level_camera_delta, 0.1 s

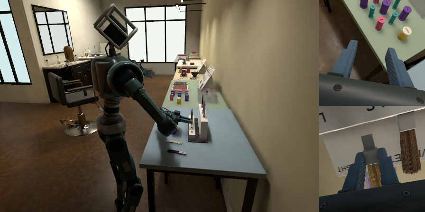R 192 529 1095, 97 21 -15, 16 -1 99, 21. L -102 351 1688, 58 62 53, 68 0 -74, 44. Base. Camera 619, -1 36 93, 100 2 0

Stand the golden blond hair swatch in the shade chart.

R500501499500500500489 L500500500 B500500500
